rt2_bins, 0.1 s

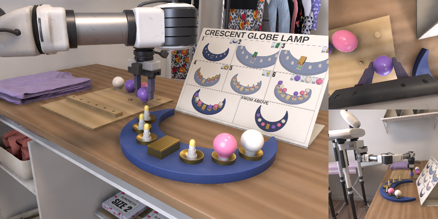R 754 103 45, 0 0 -100, 3 -100 0, 49. Base. Camera 72 -578 337, 71 61 -34, 66 -75 1

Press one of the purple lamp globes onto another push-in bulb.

0 125 124 144 128 128 128 166 128 128 128
